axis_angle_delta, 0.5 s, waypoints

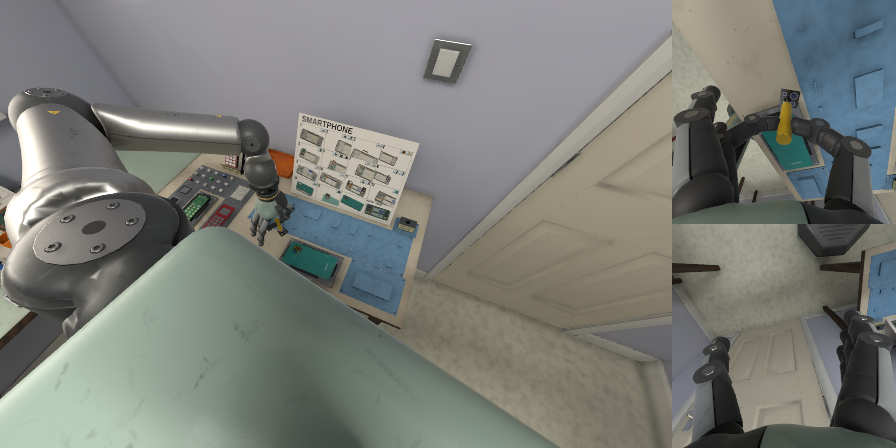R 396 -398 1214, 0 0 -100, 0 100 0, 126, tips 0 -75 145, 23 74 147, 0 74 147, -23 74 147. L 329 406 882, -5 1 -100, 96 -26 -5, 8, tips 0 15 128, 23 -77 146, 0 -11 131, -23 -78 144. Base. Head 33 58. Camera 111 38 1502, 44 29 -85, 55 -84 0

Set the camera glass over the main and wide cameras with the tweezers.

right position: 0.0 0.0 0.0
left position: -1.4 -6.1 -0.7; rotation: 0.02 0.04 1.00 26.1; gripper: 0.0; thumb: 0.0 -1.9 -1.4; index: 0.0 -0.1 -0.1; middle: 0.0 3.1 -2.6; ring: 0.0 0.0 0.0
base: 0.0 0.0 0.0
